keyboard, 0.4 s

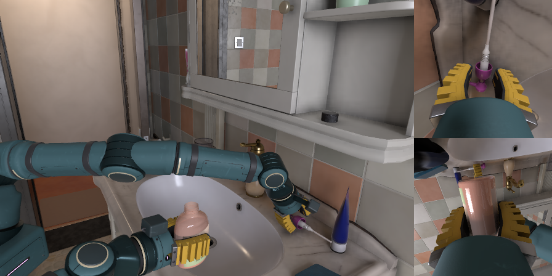R -28 352 467, 75 15 65, -66 1 76, 48. L 246 446 665, 48 84 26, -74 55 -39, 39. Camera 481, 0 31 95, 100 0 0

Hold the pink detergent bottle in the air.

R> x10 L> d2 f6 w2 x1
